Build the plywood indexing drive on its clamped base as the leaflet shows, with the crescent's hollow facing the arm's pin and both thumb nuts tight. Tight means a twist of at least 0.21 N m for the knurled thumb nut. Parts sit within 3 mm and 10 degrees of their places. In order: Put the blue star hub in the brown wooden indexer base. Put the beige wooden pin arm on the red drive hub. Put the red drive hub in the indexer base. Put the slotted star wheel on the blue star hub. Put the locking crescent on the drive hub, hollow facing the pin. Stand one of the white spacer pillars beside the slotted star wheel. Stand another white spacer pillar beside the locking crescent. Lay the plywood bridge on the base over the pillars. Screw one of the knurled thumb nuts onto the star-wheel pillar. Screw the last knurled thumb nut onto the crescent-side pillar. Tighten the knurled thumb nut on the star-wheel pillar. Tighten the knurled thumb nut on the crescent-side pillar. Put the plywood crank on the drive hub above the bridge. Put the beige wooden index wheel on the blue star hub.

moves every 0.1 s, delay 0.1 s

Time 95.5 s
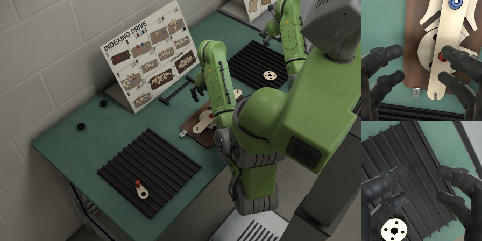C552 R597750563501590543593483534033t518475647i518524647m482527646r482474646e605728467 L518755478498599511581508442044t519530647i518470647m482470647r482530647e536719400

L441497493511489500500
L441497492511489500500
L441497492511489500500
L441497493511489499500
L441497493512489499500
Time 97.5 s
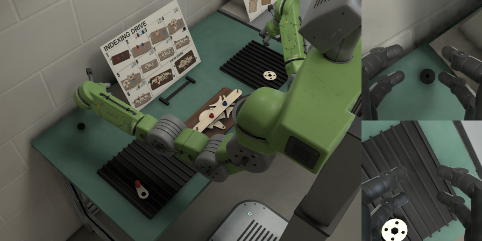C552 R596750563501590543593483534033t518475647i518524647m482527646r482474646e605728467 L414759495488567573599500516044t519530647i518470647m482470647r482530647e487717407

hold
hold
hold
L501499501
L502499501
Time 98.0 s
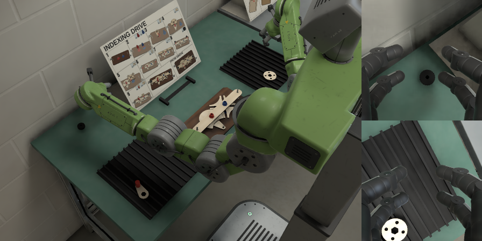C552 R596750563501590543593483534033t518475647i518524647m482527646r482474646e605728467 L414759495488567573599500516044t519530647i518470647m482470647r482530647e487718407

hold
hold
Re499510506 Le497515502
hold
L501503500
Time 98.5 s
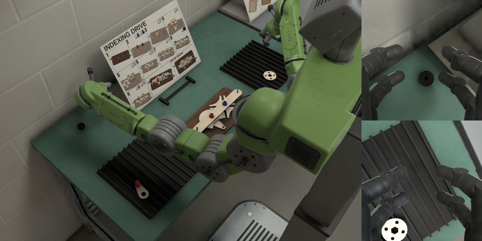C552 R596750563501590543593483534033t518475647i518524647m482527646r482474646e605729468 L414759495488567573599500516044t519530647i518470647m482470647r482530647e487718408

L502508502
L504514503
L505519504
L505522504
L504521503
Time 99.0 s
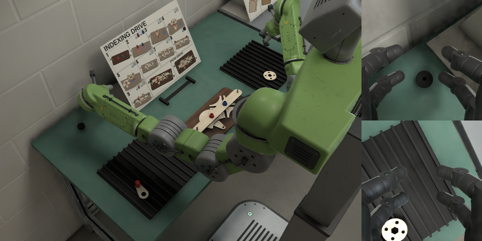C552 R596750563501590543593483534033t518475647i518524647m482527646r482474646e605730468 L416765497488567573599500516044t519530647i518470647m482470647r482530647e488719408

L503518501
L502514500
L501508499
L501503499
hold
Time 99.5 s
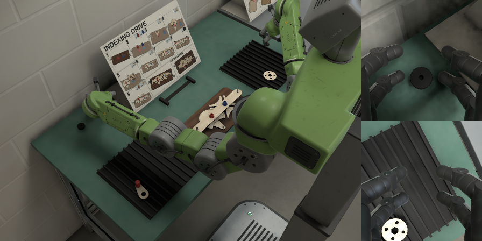C552 R596750563501590543593483534033t518475647i518524647m482527646r482474646e605730468 L417775498488567573599500516044t519530647i518470647m482470647r482530647e488722409

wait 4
L500499498
hold
hold
hold
Lm500507502r500493502
Lm500514497r500486497
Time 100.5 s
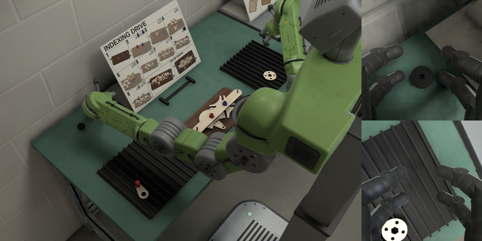C552 R596750563501590543593483534033t518475647i518524647m482527646r482474646e605730468 L416775498488567573599500516044t519530647i518470647m482470647r482530647e488722409

Lm500514497r500486497
Lm500514496r500486496
Lm500514495r500486495
L501498499
hold
